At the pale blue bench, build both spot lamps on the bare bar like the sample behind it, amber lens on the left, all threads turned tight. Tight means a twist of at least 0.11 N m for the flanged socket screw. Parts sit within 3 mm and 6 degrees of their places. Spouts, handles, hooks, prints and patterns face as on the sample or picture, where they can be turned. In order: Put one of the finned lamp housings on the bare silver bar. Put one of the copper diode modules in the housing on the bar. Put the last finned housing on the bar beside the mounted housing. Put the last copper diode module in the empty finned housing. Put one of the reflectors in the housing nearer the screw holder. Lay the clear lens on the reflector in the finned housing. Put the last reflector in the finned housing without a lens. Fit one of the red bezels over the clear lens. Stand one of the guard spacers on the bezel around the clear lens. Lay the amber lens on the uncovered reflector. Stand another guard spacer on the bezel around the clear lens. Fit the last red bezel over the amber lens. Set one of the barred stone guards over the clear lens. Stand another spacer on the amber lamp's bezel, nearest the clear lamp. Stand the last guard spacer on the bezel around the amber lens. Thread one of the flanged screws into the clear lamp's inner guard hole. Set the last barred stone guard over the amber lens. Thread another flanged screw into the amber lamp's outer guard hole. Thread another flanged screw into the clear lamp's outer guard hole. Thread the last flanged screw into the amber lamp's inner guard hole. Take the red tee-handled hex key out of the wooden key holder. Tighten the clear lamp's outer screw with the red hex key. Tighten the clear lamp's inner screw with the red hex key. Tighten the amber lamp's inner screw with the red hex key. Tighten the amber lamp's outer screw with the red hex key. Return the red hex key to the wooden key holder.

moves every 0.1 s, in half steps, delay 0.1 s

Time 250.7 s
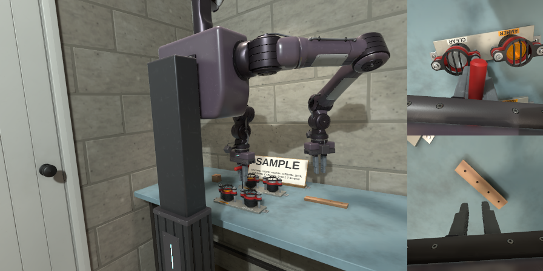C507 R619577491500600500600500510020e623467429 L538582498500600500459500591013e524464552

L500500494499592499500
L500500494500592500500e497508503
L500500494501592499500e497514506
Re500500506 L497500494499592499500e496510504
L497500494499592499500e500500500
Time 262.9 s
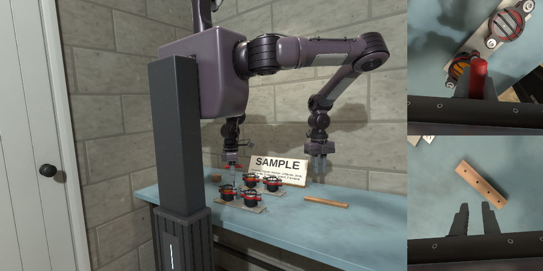C507 R619577491500600500599500510020e623467429 L528582505500600500479500402013e506479567

L500500503500592500500
L500500503500592497500e516468494
L500500503500590497500
L503500503501590499500
L503500503501592499500e522470486
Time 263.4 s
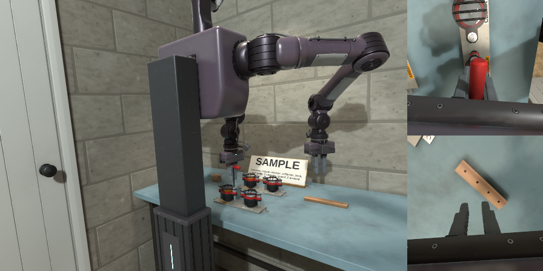C507 R619577491500600500599500510020e623467429 L528582505500600499412499452013e511472565

L501500501500592497500
L501500501500592497500
Re501500504 L501500499501592499500e525468480
L501500499501592499500e519480485
L500500497500592500500e505492493
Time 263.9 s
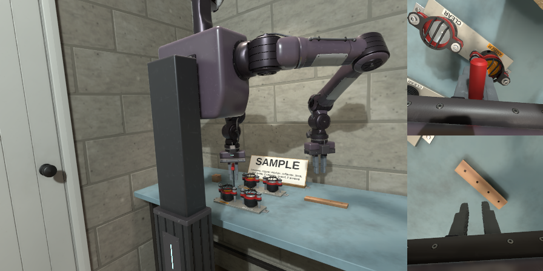C507 R619577491500600500599500510020e623467429 L529582506500600500406500535013e516464561

L502500496499592499500
Re501500507 L502500496500594497500e509492492
L502500496501596499500e509498492
L502500496500594500500e509496492
L502500496500594500500e506498495
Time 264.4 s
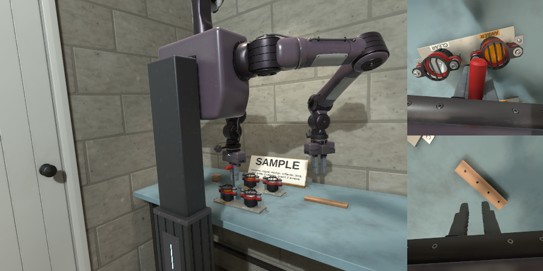C507 R619576491500600500599500510020e623466429 L530582505499600500466500594013e518463559

Re499508501 L502500496500596497500e504502496
L500500497500590497500
L500500497501570499500e509494492
L499500499500548500500
L499500499500536500500
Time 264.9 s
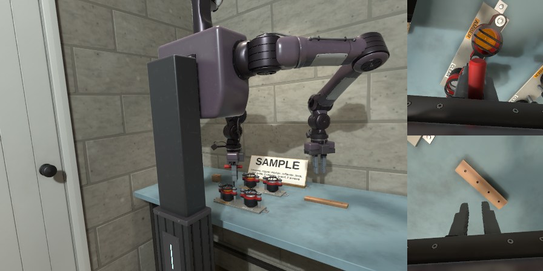C507 R619576491500600500600500510020e623466429 L530582504500600500537500593013e520462557

L500500500500536500500
L500500500500536500500
L500500500501536499500
L497500500500540500500e500498497
Re500502506 L497498500500494500500e494502505
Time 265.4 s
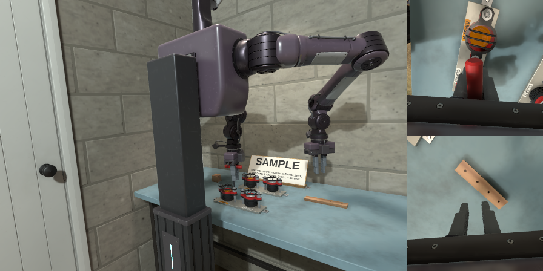C507 R619577491500600500599500510020e623467429 L531582504500600500559500581015e521460556

Le500502503
hold
hold
hold
L499500501500474500500e477528526
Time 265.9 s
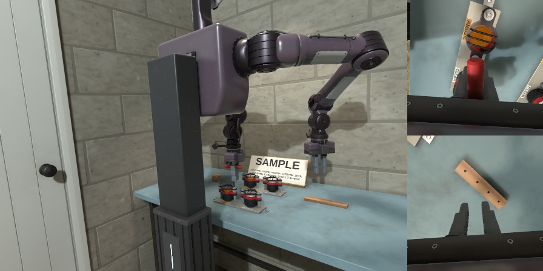C507 R619577491500600500599500510020e623466430 L531582504500600500551500586014e521461556

L498498504500448500500
L498490504500462500500
L497480503500482500500
L497472500500488500500
L494472500500480500500
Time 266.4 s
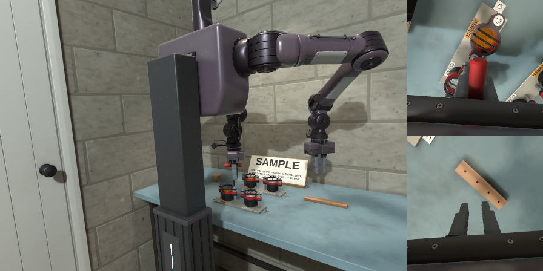C507 R619577491500600500599500510020e623466430 L531580505500600500526500597013e516464561

L491482502500462500500
L488492508500444500500
L484498509500428500500
L481500509501416499500
L484500509501412499500e472524520
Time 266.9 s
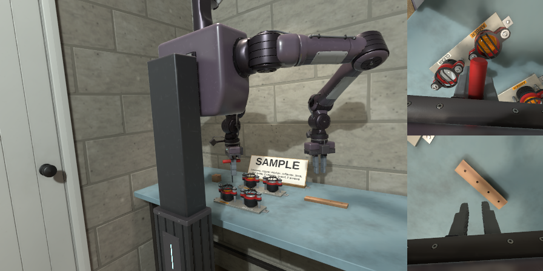C507 R619577491500600500599500510020e623466430 L528576506500600500477500597013e510467566

L482500510500410500500e469518523
L482498510500410500500e468520518
L481498509500410500500e466520520
L481500509500410500500e467522517
L481500509500410500500e468518515
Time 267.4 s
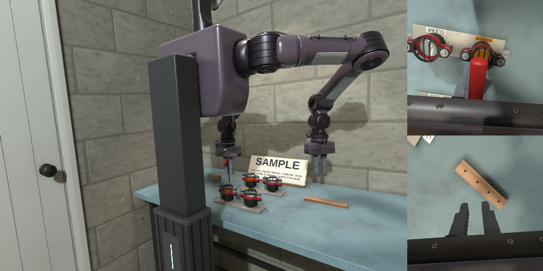C507 R619577491500600500599500510020e623466429 L524576509500600500411500546013e501473571

L482500510501410499500e470516514
L482500510500408500500e467518511
L482498510500410500500e465516512
L482498510500410500500e466518510
L482500510500410500500e473508509
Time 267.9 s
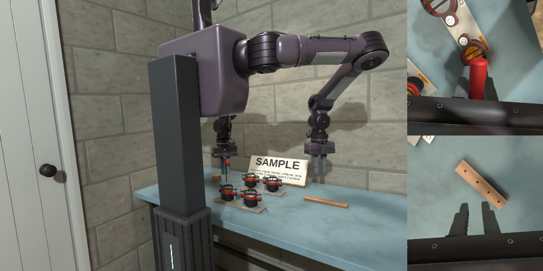C507 R619577491500600500599500510020e623466429 L520576512500600500407500462013e492478574

L482500510500410500500e475502509
L484498509500410500500e473506509
L483498508500410500500e467512508
L481500509500410500500e466512507
L482500510500412500500e466510507
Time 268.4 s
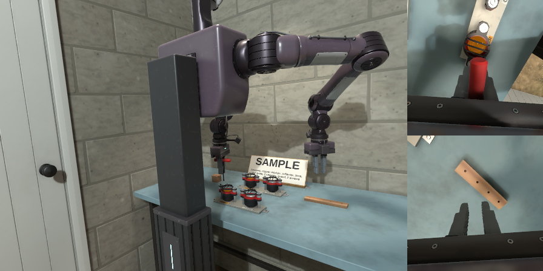C507 R619577491500600500600500510020e623466429 L516576515500600500468500405013e484481576

L485498508500422500500e470508506
L487498506500436500500e474506504
L491500505500456500500
L494500503500476500500
L497498500501490499500
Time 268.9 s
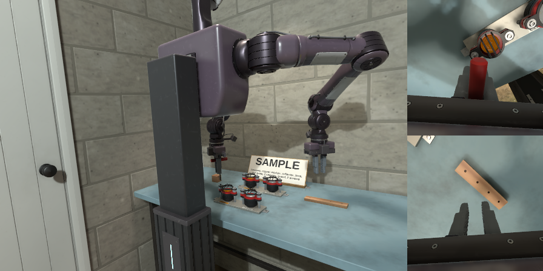C507 R619577491500600500599500510020e623466429 L513577517499600500527500404013e478483577

hold
L496500498500500500500
L496500498
hold
hold
L499506499
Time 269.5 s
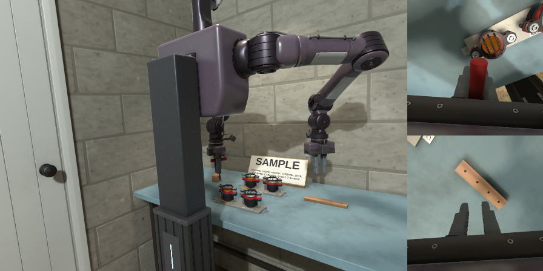C507 R619577491500600500599500510020e623466429 L513577517500600500530500404013e478483577

L500514500
L500518500
L500516500
L499512499
L497510500
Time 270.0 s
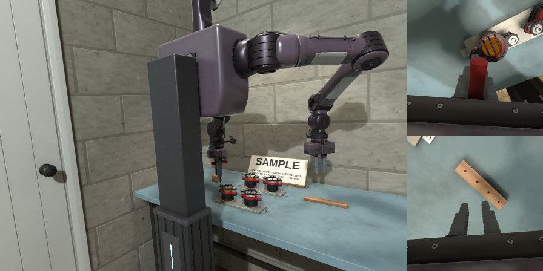C507 R619577491500600500599500510020e623466429 L513580517500600500529501404013e478485576

L497506500
L497504500500506500500
L499504501500538500500
L498504504500572500500e510482505
L497500506500588500500
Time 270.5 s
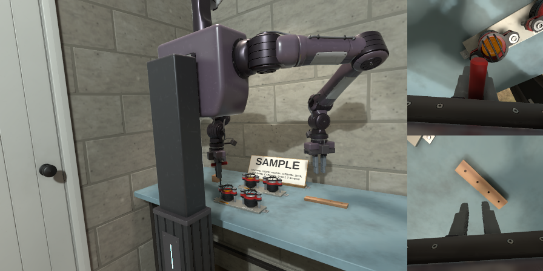C507 R619577491500600500600500510020e623466429 L513582517500600500517500402013e478485576

L500498506500592500500
L500498506501592499500e517474504
L500498506501594499500
L501498504501594499500
L503498506500594500500e518476499
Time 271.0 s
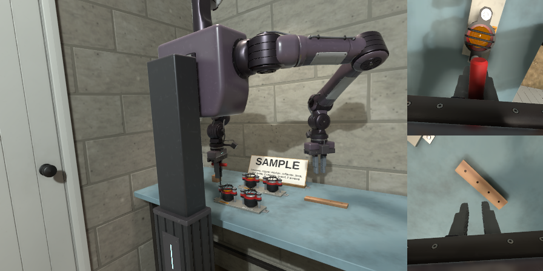C507 R619577491500600500599500510020e623466429 L513582519499600500430500428013e483478577

L503498503500594500500
L503498503501592499500e507490502
L504498502500592497500
L503498500499594499500e504492499
L504498499500594500500e503500500
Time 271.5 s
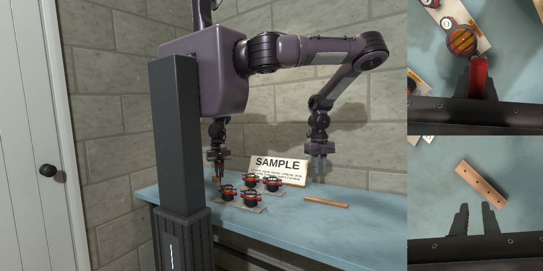C507 R619577491500600500599500510020e623466429 L514582519500600500400500507013e486475577

L506498497500594500500
L504498496499592499500e510492496
L504498496499592499500e500500500
L505498493499594499500
L505498493499594499500
